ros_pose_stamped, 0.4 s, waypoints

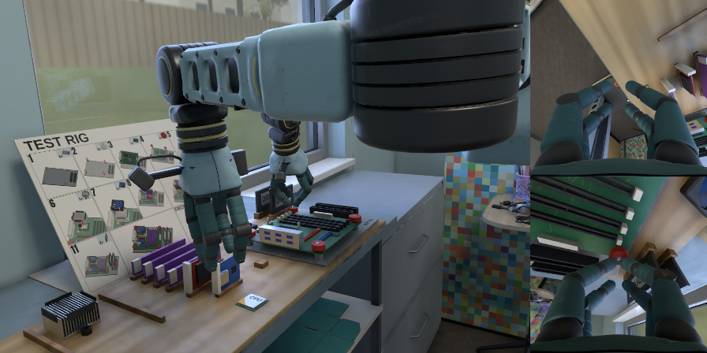R 510 -61 68, 13 -35 -93, 94 33 0, 4, tips 18 -10 130, 19 10 129, -19 13 131, -19 -12 131. L 340 400 134, -5 -5 -100, 85 -53 -1, 18, tips 18 17 131, 19 -17 131, -19 -17 131, -19 17 131. Base. Camera -5 783 342, 56 -80 -22, -82 -56 -5
right_pose: {position: {x: 0.5100, y: -0.0613, z: 0.0683}, orientation: {x: 0.566, y: 0.802, z: -0.111, w: 0.156}}
right_gripper: {position: 0.0039}
right_thumb: {thumb_x: 0.0180, thumb_y: -0.0105, thumb_z: 0.1297}
right_index: {index_x: 0.0186, index_y: 0.0096, index_z: 0.1294}
right_middle: {middle_x: -0.0186, middle_y: 0.0125, middle_z: 0.1311}
right_ring: {ring_x: -0.0186, ring_y: -0.0123, ring_z: 0.1306}
left_pose: {position: {x: 0.3396, y: 0.4000, z: 0.1344}, orientation: {x: 0.873, y: 0.486, z: -0.033, w: 0.011}}
left_gripper: {position: 0.0176}
left_thumb: {thumb_x: 0.0185, thumb_y: 0.0166, thumb_z: 0.1313}
left_index: {index_x: 0.0186, index_y: -0.0172, index_z: 0.1312}
left_middle: {middle_x: -0.0186, middle_y: -0.0171, middle_z: 0.1309}
left_ring: {ring_x: -0.0186, ring_y: 0.0172, ring_z: 0.1309}
base: {forward: 0.0000, left: 0.0000, turn_left: 0.000}

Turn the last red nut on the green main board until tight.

right_pose: {position: {x: 0.4967, y: -0.0590, z: 0.0626}, orientation: {x: 0.886, y: 0.422, z: -0.172, w: 0.081}}
right_gripper: {position: 0.0152}
right_thumb: {thumb_x: 0.0189, thumb_y: -0.0156, thumb_z: 0.1317}
right_index: {index_x: 0.0186, index_y: 0.0162, index_z: 0.1323}
right_middle: {middle_x: -0.0186, middle_y: 0.0139, middle_z: 0.1316}
right_ring: {ring_x: -0.0186, ring_y: -0.0133, ring_z: 0.1313}
left_pose: {position: {x: 0.3403, y: 0.4001, z: 0.1340}, orientation: {x: 0.873, y: 0.486, z: -0.034, w: 0.011}}
left_thumb: {thumb_x: 0.0185, thumb_y: 0.0165, thumb_z: 0.1313}
left_index: {index_x: 0.0186, index_y: -0.0180, index_z: 0.1317}
left_middle: {middle_x: -0.0186, middle_y: -0.0171, middle_z: 0.1310}
left_ring: {ring_x: -0.0186, ring_y: 0.0171, ring_z: 0.1309}
base: {forward: 0.0000, left: 0.0001, turn_left: 0.000}
